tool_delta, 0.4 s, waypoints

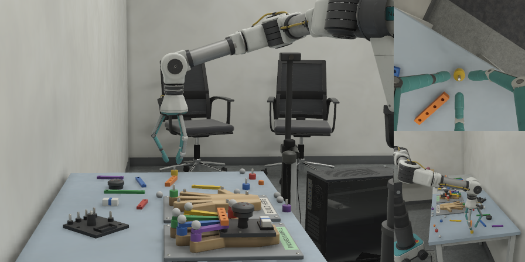R -69 404 1944, 0 100 0, 100 0 7, 33, tips 0 -23 199, 20 11 200, -20 12 200. Base. Camera 458, 0 16 99, 100 0 0

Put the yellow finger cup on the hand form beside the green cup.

R499501539t500500500i500500500m500500500 B500500500
